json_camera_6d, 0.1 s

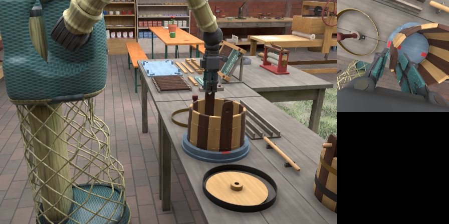R 191 -114 1466, 0 93 36, 18 36 -92, 30. Base. Camera 666, 1 -93 -36
{"arm": {"position": [0.191, -0.114, 1.466], "rotation": [0.984, -0.063, 0.165, 0.177, 0.356, -0.918], "gripper": 0.030}, "base": [0.000, 0.000, 0.000]}

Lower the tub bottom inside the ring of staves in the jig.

{"arm": {"position": [0.191, -0.127, 1.461], "rotation": [0.984, -0.063, 0.165, 0.177, 0.356, -0.918], "gripper": 0.030}, "base": [0.000, 0.000, 0.000]}
